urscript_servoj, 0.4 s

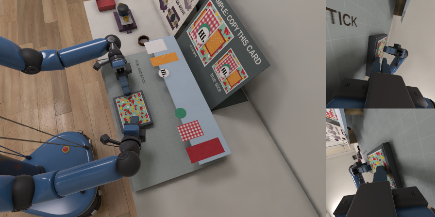R joints 5 14 90 56 -86 18, 575 -71 914, 26 81 -53, -16 -50 -85, 0. L joints 7 24 65 75 -96 -3, 576 59 920, 0 -97 -26, 0 -26 97, 8. Torso joints 672. Base. Camera 561 -385 1630, 17 41 -90, 95 -32 3
servoj([0.0827, 0.2373, 1.5723, 0.9778, -1.5072, 0.3186]) # right
rq_move(255) # right
servoj([0.1168, 0.4213, 1.1336, 1.3031, -1.6752, -0.0472]) # left
rq_move(233) # left
set_torso([0.672])
set_base([0.000, 0.000, 0.0000])

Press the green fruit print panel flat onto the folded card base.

servoj([0.0808, 0.2381, 1.5929, 0.9694, -1.5190, 0.3400]) # right
servoj([0.1414, 0.4264, 1.1294, 1.3016, -1.6992, -0.0534]) # left
rq_move(231) # left
